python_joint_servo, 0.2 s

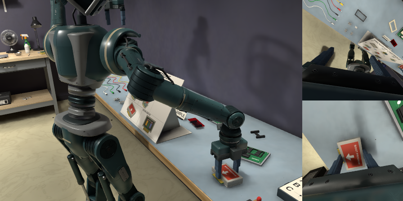R joints 97 128 -123 92 -95 63 85, 90 -639 27, 1 2 -100, 88 -48 0, 59. L joints 152 37 -119 97 -43 99 -129, 374 184 483, 0 0 -100, 0 -100 0, 110. Torso joints 472. Base. Camera -640 -963 585, 70 63 -35, 66 -75 -5
right.servo_j([1.701, 2.237, -2.153, 1.613, -1.653, 1.098, 1.486])
right.gripper.move(0.059)
left.servo_j([2.657, 0.654, -2.073, 1.699, -0.742, 1.726, -2.250])
left.gripper.move(0.110)
torso.move(0.472)
base.move(0.000, 0.000, 0.000)

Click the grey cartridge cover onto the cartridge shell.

right.servo_j([1.702, 2.237, -2.156, 1.612, -1.654, 1.095, 1.487])
right.gripper.move(0.049)
left.servo_j([2.656, 0.655, -2.073, 1.700, -0.743, 1.726, -2.250])
